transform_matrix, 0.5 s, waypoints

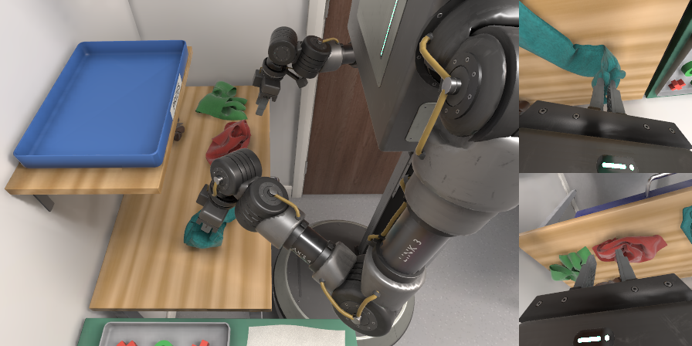R 325 -270 871, 30 0 -95, -1 100 0, 36. L 436 131 868, 38 2 -92, 30 94 14, 8. Base. Camera 293 516 1557, 3 -61 -79, -100 -2 -2
right matrix: -0.953 -0.006 0.303 0.325 -0.007 1.000 0.001 -0.270 -0.303 -0.002 -0.953 0.871; gripper: 0.036
left matrix: -0.875 0.298 0.381 0.436 0.329 0.944 0.017 0.131 -0.354 0.140 -0.924 0.868; gripper: 0.008
base: 0.000 0.000 0.000

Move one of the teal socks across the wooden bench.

right matrix: -0.953 -0.006 0.303 0.325 -0.007 1.000 0.001 -0.270 -0.303 -0.001 -0.953 0.871
left matrix: -0.787 0.427 0.444 0.408 0.509 0.858 0.076 0.073 -0.348 0.286 -0.893 0.865
